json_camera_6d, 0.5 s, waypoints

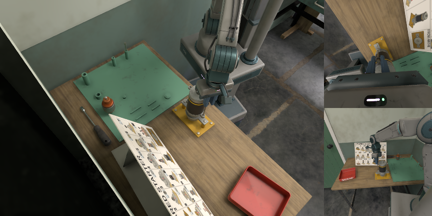R 168 -21 863, -1 52 86, -96 24 -16, 14. Camera 910, 1 -52 -86
{"arm": {"position": [0.168, -0.021, 0.863], "rotation": [0.292, 0.821, -0.491, -0.956, 0.243, -0.163], "gripper": 0.014}}

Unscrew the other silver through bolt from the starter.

{"arm": {"position": [0.171, -0.022, 0.864], "rotation": [0.755, 0.567, -0.330, -0.656, 0.643, -0.396], "gripper": 0.000}}
